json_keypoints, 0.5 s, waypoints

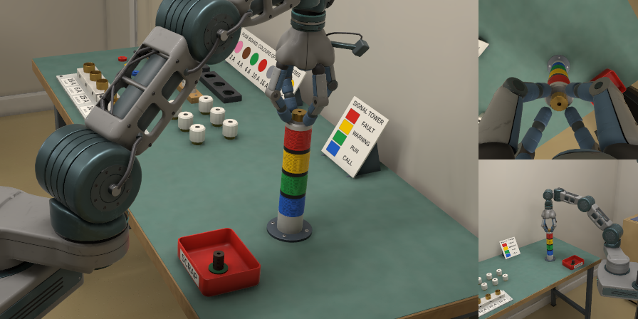R 562 -281 258, 0 0 -100, -83 56 0, 37, tips 0 -28 158, 28 0 158, 0 28 158, -28 0 157. Base. Camera -675 -787 852, 79 40 -47, 47 -88 5
{"arm": {"points": [561.8, -281.1, 378.1, 585.3, -297.1, 258.1, 538.1, -265.4, 258.1], "thumb": [0.0, -27.7, 157.8], "index": [28.3, 0.0, 157.9], "middle": [0.0, 28.1, 157.7], "ring": [-28.1, 0.0, 157.4]}, "base": [0.0, 0.0, 0.000]}

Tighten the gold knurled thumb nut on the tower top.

{"arm": {"points": [561.1, -281.6, 380.5, 573.3, -290.1, 260.5, 548.8, -273.2, 260.5], "thumb": [0.0, -18.4, 157.6], "index": [19.3, 0.0, 157.5], "middle": [0.0, 22.7, 157.6], "ring": [-19.5, 0.0, 157.5]}}
